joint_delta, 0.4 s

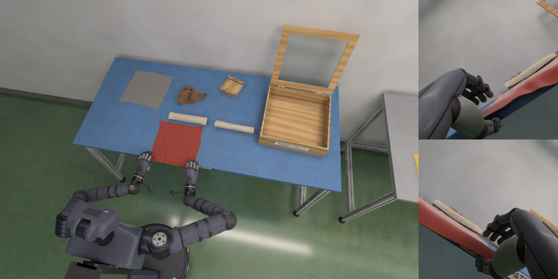R joints 72 59 -118 117 -54 -71 128, 563 -219 852, 86 11 -50, 50 7 86, 37, tips 15 21 125, 21 73 125, 4 73 125, -12 73 122, -27 76 109. L joints 33 29 -71 111 -56 -63 89, 565 31 854, 86 -12 -50, -50 7 -87, 37, tips 15 -21 124, 21 -73 125, 4 -72 125, -13 -74 122, -27 -75 109. Torso joints 603. Base. Camera -5 -507 2341, 45 12 -88, 20 -98 -4

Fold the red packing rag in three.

R515514507523515509483501t500500500i500500500m500500500r500500500l500500500 L515504499522525487479499t500500500i500501500m500501500r500500500l500499500
